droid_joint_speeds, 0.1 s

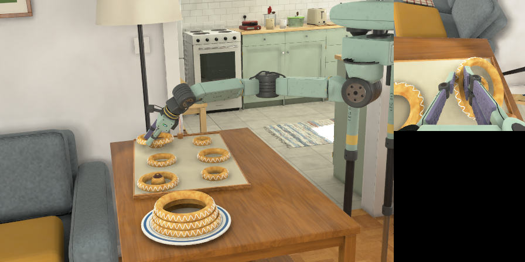R joints 70 88 -87 72 -130 72 35, 828 -491 64, 34 -57 -74, -54 -77 34, 18. Torso joints 617. Base. Camera 1523 1100 614, -47 -83 -29, -86 51 -5

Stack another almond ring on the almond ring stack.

[-0.01, 0.15, 0.12, 0.39, 0.14, 0.19, 0.00, 0.89, -0.001, 0.000, 0.000, 0.00]
